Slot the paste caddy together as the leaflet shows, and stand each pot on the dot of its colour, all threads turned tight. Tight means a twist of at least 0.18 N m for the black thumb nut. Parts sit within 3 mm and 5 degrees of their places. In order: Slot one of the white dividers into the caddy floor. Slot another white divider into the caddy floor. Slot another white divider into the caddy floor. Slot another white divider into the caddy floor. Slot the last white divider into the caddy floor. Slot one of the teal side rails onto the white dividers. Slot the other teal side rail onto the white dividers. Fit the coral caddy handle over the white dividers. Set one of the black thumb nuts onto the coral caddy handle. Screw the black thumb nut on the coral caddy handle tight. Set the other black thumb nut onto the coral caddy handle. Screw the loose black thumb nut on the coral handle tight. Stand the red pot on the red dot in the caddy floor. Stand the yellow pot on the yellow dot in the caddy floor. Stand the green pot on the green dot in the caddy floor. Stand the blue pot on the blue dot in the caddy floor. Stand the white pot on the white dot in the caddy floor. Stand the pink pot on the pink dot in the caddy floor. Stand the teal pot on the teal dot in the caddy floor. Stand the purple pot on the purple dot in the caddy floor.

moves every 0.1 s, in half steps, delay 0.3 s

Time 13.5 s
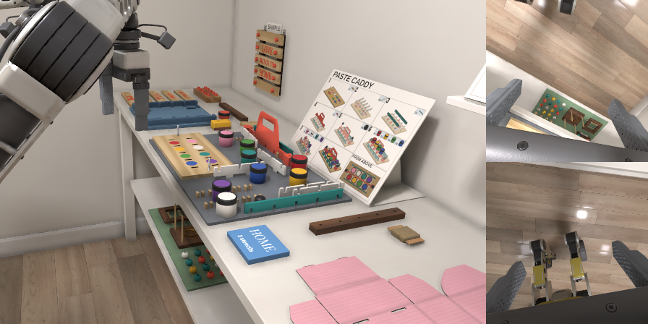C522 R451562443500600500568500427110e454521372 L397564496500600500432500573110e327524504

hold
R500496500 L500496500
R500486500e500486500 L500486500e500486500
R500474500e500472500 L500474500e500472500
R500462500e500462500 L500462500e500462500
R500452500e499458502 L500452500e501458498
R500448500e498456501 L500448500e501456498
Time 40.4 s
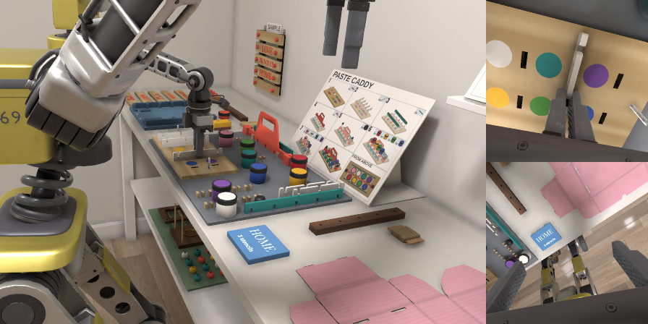C522 R538525413500600500503500400110e494488359 L477616546500600500540500408005e411543569

hold
L501486498
L502462499
L514444487
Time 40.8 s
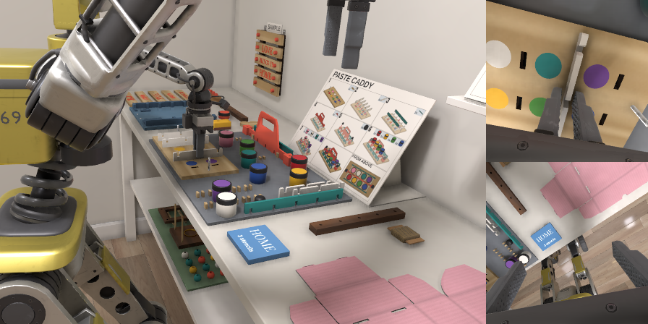C522 R538525413500600500503500400110e494488359 L477617546500600500540500408015e411543569

L532438467
L549452449500500500503
L563478436
L571498430500500500505
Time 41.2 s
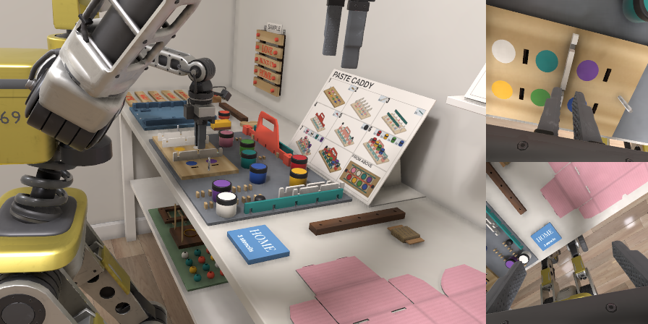C522 R538525413500600500503500400110e494488359 L479608544500600500540500408015e411542569

L572506426e617468489
L572508426498500499506e614470477
L571506428
L571508428
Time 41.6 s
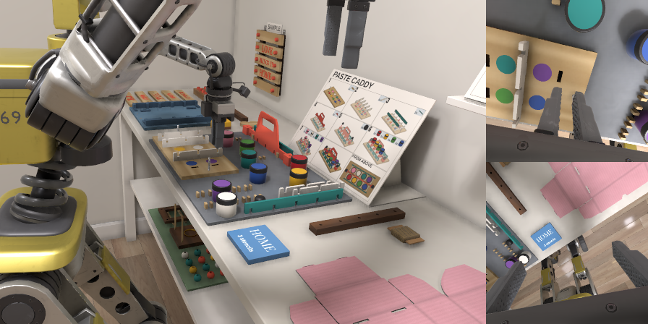C522 R538525413500600500503500400110e494488359 L493604530500600500540500408021e430537570

L571508428
L571508428
L571506428
L571506428
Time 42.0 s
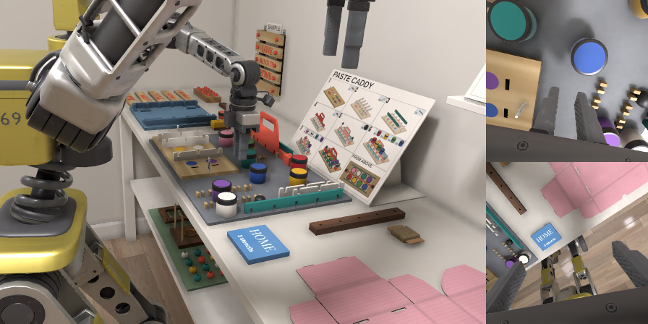C522 R538525413500600500503500400110e494488359 L508605514500600500540500408021e455532563

L569506430e574502433
L561506438e561500438
L546504453
L529504471
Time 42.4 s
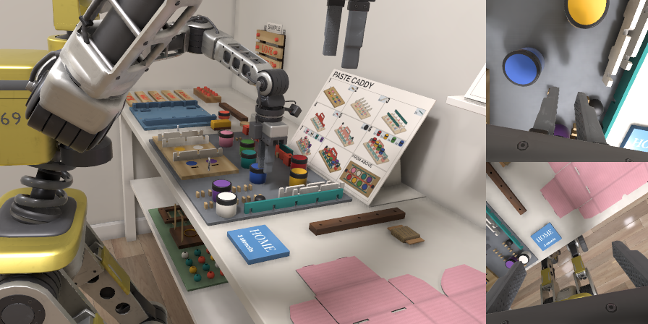C522 R538525413500600500503500400110e494488359 L522607501500600500540500408021e474533551

L513504489
hold
hold
hold
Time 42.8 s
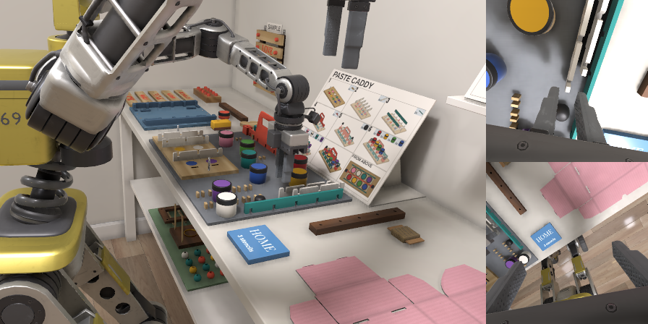C522 R538525413500600500503500400110e494488359 L533608490500600500540500408021e484533540

hold
L500520500
L502540501
L500548500
L500542500
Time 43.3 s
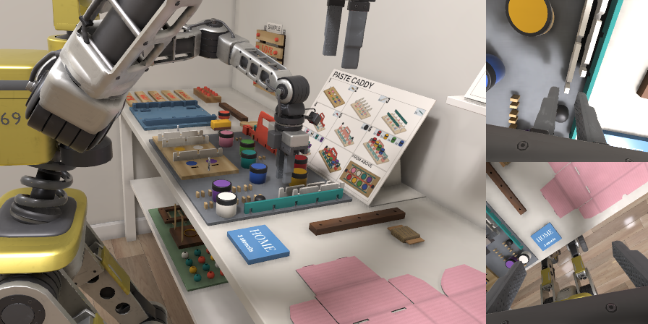C522 R538525413500600500503500400110e494488359 L533608490500600500540500408021e484534540

L500526500
hold
hold
L500498500500500500478
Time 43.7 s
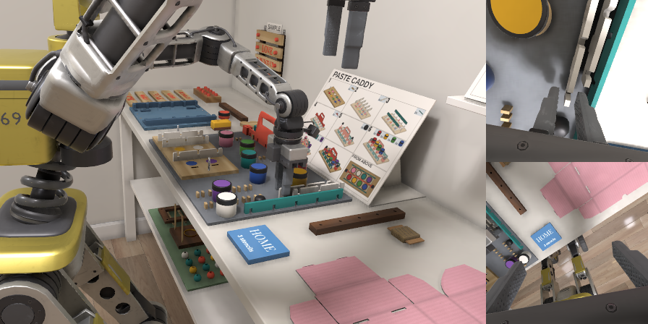C522 R538525413500600500503500400110e494488359 L533617490500600500540500408021e485538539

hold
hold
hold
hold
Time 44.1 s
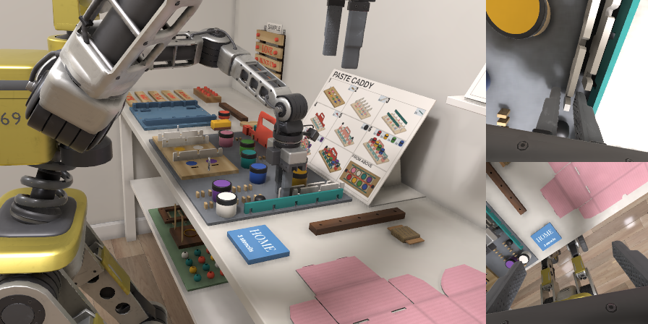C522 R538525413500600500503500400110e494488359 L533618490500600500540500408005e485539539

hold
L499474502
L495448505
L476434518
L455434535
L436454553
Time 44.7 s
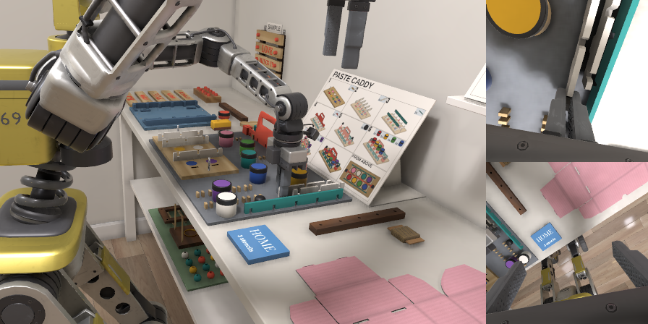C522 R538525413500600500503500400110e494488359 L533616490500600500540500408005e485538539

L425478562
L420490565
L419494567e416492556
L419496567e409498552
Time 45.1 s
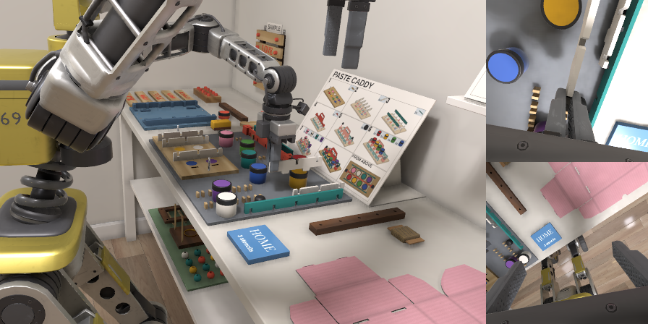C522 R538525413500600500503500400110e494488359 L524603497501600500540499408005e476531549

L418498565
L417502567
L419504567
L419506567
